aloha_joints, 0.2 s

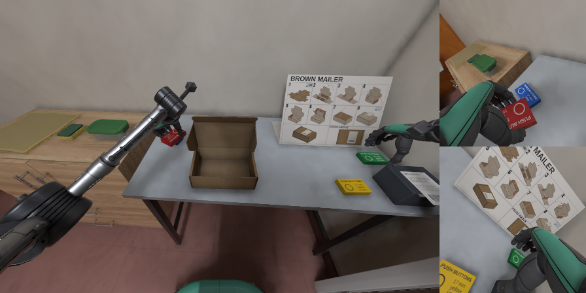R joints 11 60 21 98 58 -76 -5, 495 -533 121, 0 -9 -100, 100 -2 0, 75, tips 15 2 124, 21 92 125, 4 92 125, -12 92 122, -27 92 108. L joints 60 26 -45 96 13 -106 97, 615 177 110, 24 -14 -96, -52 -86 0, 49, tips 15 -13 124, 21 -77 126, 4 -78 125, -12 -78 122, -28 -77 109. Torso joints 216. Base. Head 0 34. Camera 157 0 470, 72 0 -69, 0 -100 0
[1.039, 0.459, -0.779, 1.673, 0.220, -1.848, 1.689, 0.51, 0.015, -0.013, 0.124, 0.021, -0.077, 0.126, 0.004, -0.078, 0.125, -0.012, -0.078, 0.122, -0.028, -0.077, 0.109, 0.186, 1.052, 0.371, 1.703, 1.015, -1.331, -0.082, 0.78, 0.015, 0.002, 0.124, 0.021, 0.092, 0.125, 0.004, 0.092, 0.125, -0.012, 0.092, 0.122, -0.027, 0.092, 0.108, 0.216, 0.000, 0.000, 0.000, -0.002, 0.601]

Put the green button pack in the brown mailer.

[0.973, 0.539, -0.767, 1.903, 0.265, -1.951, 1.714, 0.36, 0.014, -0.025, 0.123, 0.021, -0.071, 0.125, 0.004, -0.075, 0.125, -0.012, -0.077, 0.122, -0.027, -0.076, 0.109, 0.405, 1.079, 0.182, 1.447, 1.071, -1.253, -0.204, 0.78, 0.015, 0.002, 0.124, 0.021, 0.091, 0.125, 0.004, 0.091, 0.125, -0.012, 0.093, 0.122, -0.027, 0.094, 0.108, 0.215, 0.000, 0.000, 0.000, -0.002, 0.601]
